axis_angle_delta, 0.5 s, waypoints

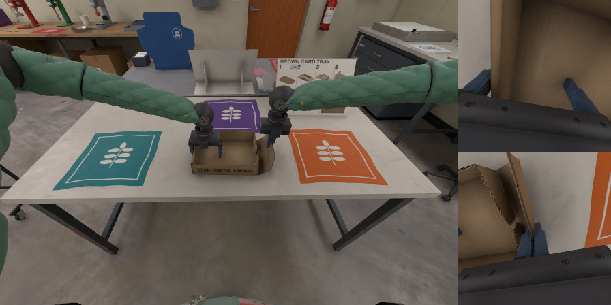R 690 -173 81, 0 4 -100, -3 -100 -4, 2. L 695 99 16, 0 2 -100, -2 -100 -2, 109. Base. Head 0 45. Camera 144 -2 587, 70 0 -71, 0 -100 0

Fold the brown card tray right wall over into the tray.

right position: 0.1 1.4 0.9; rotation: -1.00 0.02 0.02 8.0; gripper: 0.0
left position: 0.0 0.3 -0.6; rotation: 1.00 0.03 0.07 1.6; gripper: 10.9
base: 0.0 0.0 0.0
head: 0.0 -0.1
